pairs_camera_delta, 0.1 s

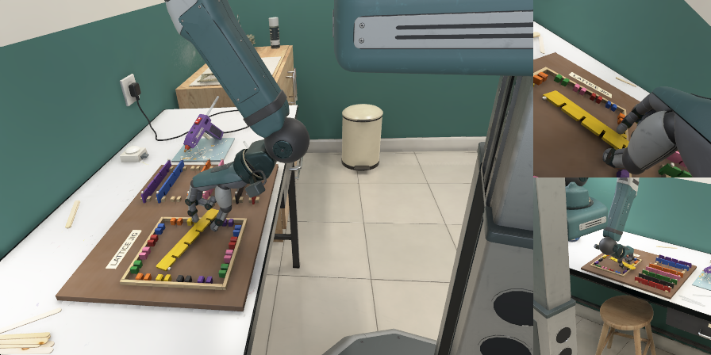R -120 84 729, -22 87 44, -91 -35 24, 14, tips 15 26 124, 15 68 125, 7 42 72. Base. Camera 1219, -8 -86 -50

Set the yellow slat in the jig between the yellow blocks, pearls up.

position x=-2 y=+1 z=+1 rotation rx=-0.7 ry=+1.3 rz=-1.2 grip=-1 thumb thumb_x=+0 thumb_y=+1 thumb_z=-1 index index_x=+0 index_y=+0 index_z=+0 middle middle_x=+0 middle_y=+0 middle_z=+0 | base forward=+0 left=+0 turn_left=+0.0
